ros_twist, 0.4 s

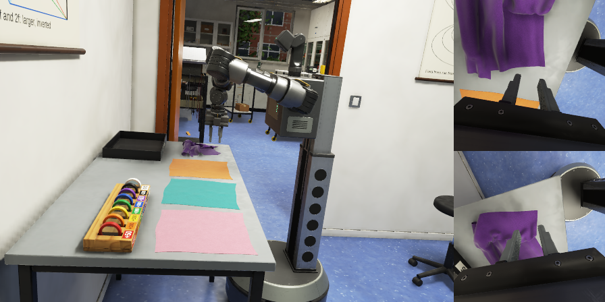R 405 -118 78, 1 0 -100, -100 5 -1, 34. L 413 49 79, 1 0 -100, -100 5 -1, 34. Base. Camera 546 1766 464, -11 -96 -25, -99 9 9

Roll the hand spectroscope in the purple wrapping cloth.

right_twist: {linear: {x: -0.026, y: -0.002, z: -0.003}, angular: {x: 0.00, y: 0.00, z: 0.00}}
right_gripper: {position: 0.034}
left_twist: {linear: {x: -0.026, y: 0.003, z: -0.003}, angular: {x: 0.00, y: 0.00, z: 0.00}}
left_gripper: {position: 0.034}
cmd_vel: {linear: {x: 0.000, y: 0.000}, angular: {z: 0.000}}
